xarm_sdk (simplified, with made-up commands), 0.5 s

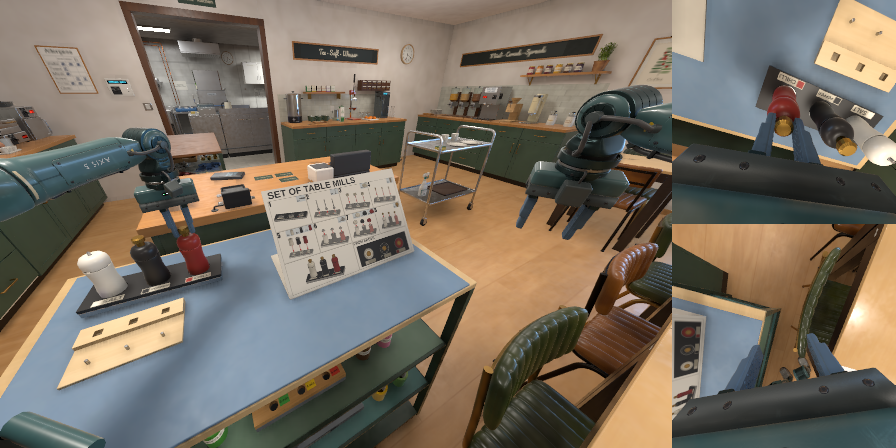R 578 -303 1079, 16 -6 -98, -37 -93 0, 62. L 504 500 1008, 0 -1 -100, -72 69 -1, 24. Base. Camera 117 19 1310, 84 18 -51, 21 -98 0
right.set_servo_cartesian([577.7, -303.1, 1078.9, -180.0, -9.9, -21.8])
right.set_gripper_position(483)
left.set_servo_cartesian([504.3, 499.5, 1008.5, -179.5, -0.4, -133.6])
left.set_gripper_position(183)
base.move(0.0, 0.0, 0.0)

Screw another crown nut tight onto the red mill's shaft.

right.set_servo_cartesian([577.8, -302.9, 1079.2, -180.0, -10.0, -21.8])
left.set_servo_cartesian([504.2, 499.5, 1008.5, -179.3, 0.2, -162.5])
left.set_gripper_position(0)
